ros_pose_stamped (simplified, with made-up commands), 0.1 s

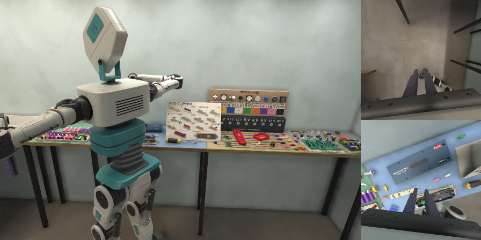R 299 -341 169, 0 0 -100, -99 -15 0, 23. L 231 448 99, 0 0 -100, 71 -70 0, 18. Base. Camera -886 691 712, 56 -75 -35, -80 -61 2
right_pose: {position: {x: 0.2989, y: -0.3411, z: 0.1693}, orientation: {x: -0.758, y: 0.653, z: 0.001, w: 0.002}}
right_gripper: {position: 0.0233}
left_pose: {position: {x: 0.2311, y: 0.4477, z: 0.0995}, orientation: {x: 0.923, y: 0.384, z: -0.001, w: 0.000}}
left_gripper: {position: 0.0181}
base: {forward: 0.0000, left: 0.0000, turn_left: 0.000}

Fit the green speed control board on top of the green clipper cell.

right_pose: {position: {x: 0.2988, y: -0.3411, z: 0.1693}, orientation: {x: -0.758, y: 0.653, z: 0.001, w: 0.001}}
left_pose: {position: {x: 0.2310, y: 0.4476, z: 0.0996}, orientation: {x: 0.923, y: 0.384, z: 0.000, w: 0.001}}
base: {forward: 0.0000, left: 0.0000, turn_left: -0.126}
